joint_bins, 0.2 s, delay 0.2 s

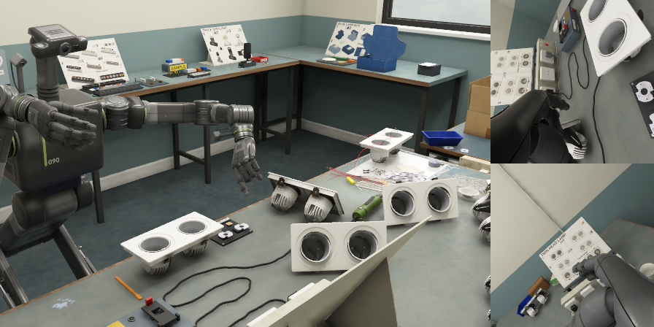R joints 76 29 -14 122 40 -94 109, 530 -151 1241, 56 80 -21, 81 -58 -4, 96, tips 15 -12 123, 21 106 124, 4 106 125, -13 107 122, -28 104 102. L joints 81 66 -63 95 92 -59 -54, 577 338 940, 45 19 -87, -36 93 2, 72, tips 15 12 123, 15 -106 124, 6 -43 75, -10 -40 66, -21 -39 60. Torso joints 210. Base. Camera 1499 -721 1572, -62 69 -37, 74 67 1

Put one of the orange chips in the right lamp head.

128 128 128 128 128 128 128 255 128 128 128 128 128 128 128 128 128 128 128 128 128 128 128 133 125 131 121 148 98 119 190 128 128 128 128 128 128 128 128 128 128 128 128 128 128 128 128 128 128 128
